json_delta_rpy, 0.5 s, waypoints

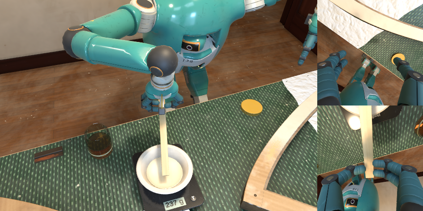R 473 -265 144, -29 7 -95, -23 -97 0, 13, tips 0 -18 130, 12 13 131, -12 13 130. L 398 297 195, -1 0 -100, 65 -76 -1, 110, tips 0 64 145, 12 -63 147, -12 -62 147. Camera 1010 -420 713, -68 19 -71, 27 96 -1

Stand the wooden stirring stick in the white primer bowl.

{"right": {"position": {"x": 1.9, "y": -2.8, "z": -8.6}, "rotation": {"roll": -0.3, "pitch": -0.4, "yaw": 0.1}, "grip": 0.00, "thumb": {"thumb_x": 0.0, "thumb_y": 5.6, "thumb_z": -3.2}, "index": {"index_x": 0.0, "index_y": -4.2, "index_z": -1.9}, "middle": {"middle_x": 0.0, "middle_y": -3.3, "middle_z": -1.5}}, "left": {"position": {"x": -0.2, "y": 0.1, "z": -0.1}, "thumb": {"thumb_x": 0.0, "thumb_y": -0.1, "thumb_z": 0.0}, "index": {"index_x": 0.0, "index_y": -0.3, "index_z": -0.1}, "middle": {"middle_x": 0.0, "middle_y": -0.3, "middle_z": -0.1}}}
